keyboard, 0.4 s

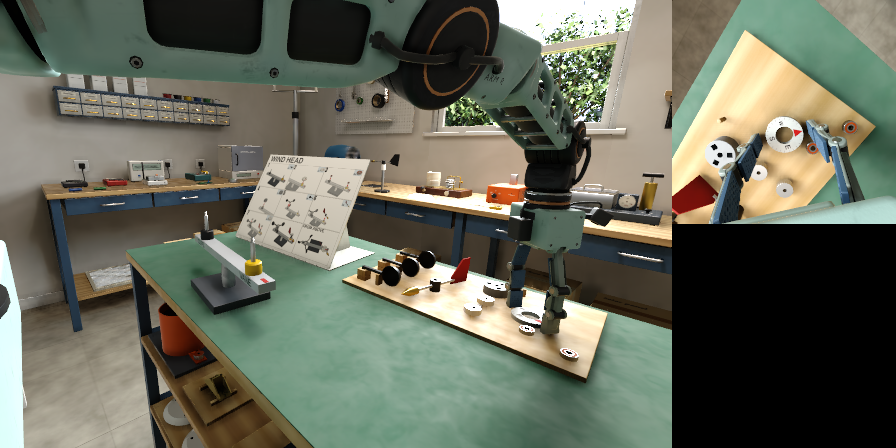R 347 266 513, 3 100 0, 9 -1 -100, 78. Base. Camera 294, 1 23 97, 100 -2 0

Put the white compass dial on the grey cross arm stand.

> r2 x30
